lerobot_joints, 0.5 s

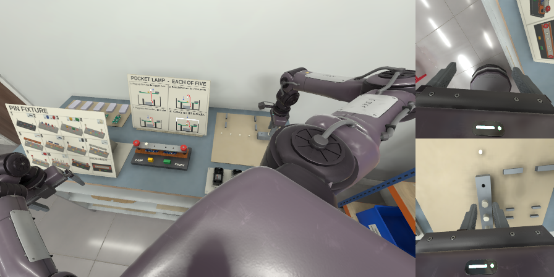R joints 87 109 -112 80 -66 5 28, 203 -672 73, 0 0 -100, 55 -83 0, 30. L joints 40 -8 2 62 -33 -104 35, 621 128 106, 0 0 -100, 0 -100 0, 110. Torso joints 776. Base. Head -49 52. Camera 103 -61 680, 40 -47 -79, -76 -65 0
{"right_j1.pos": 87.0, "right_j2.pos": 109.4, "right_j3.pos": -111.7, "right_j4.pos": 80.2, "right_j5.pos": -65.6, "right_j6.pos": 5.1, "right_j7.pos": 28.3, "right_grip.pos": 27, "left_j1.pos": 39.8, "left_j2.pos": -7.9, "left_j3.pos": 2.1, "left_j4.pos": 61.8, "left_j5.pos": -32.6, "left_j6.pos": -103.7, "left_j7.pos": 35.3, "left_grip.pos": 100, "t1.pos": 776.0, "forward.pos": 0.0, "left.pos": 0.0, "turn_left.pos": 0.0, "pan.pos": -49.5, "tilt.pos": 51.7}

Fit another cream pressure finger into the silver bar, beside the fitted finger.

{"right_j1.pos": 86.4, "right_j2.pos": 107.1, "right_j3.pos": -116.5, "right_j4.pos": 78.5, "right_j5.pos": -60.5, "right_j6.pos": 6.8, "right_j7.pos": 29.5, "right_grip.pos": 27, "left_j1.pos": 39.8, "left_j2.pos": -7.9, "left_j3.pos": 2.1, "left_j4.pos": 61.9, "left_j5.pos": -32.6, "left_j6.pos": -103.8, "left_j7.pos": 35.3, "left_grip.pos": 100, "t1.pos": 776.0, "forward.pos": 0.1, "left.pos": 0.0, "turn_left.pos": 0.0, "pan.pos": -49.5, "tilt.pos": 51.7}
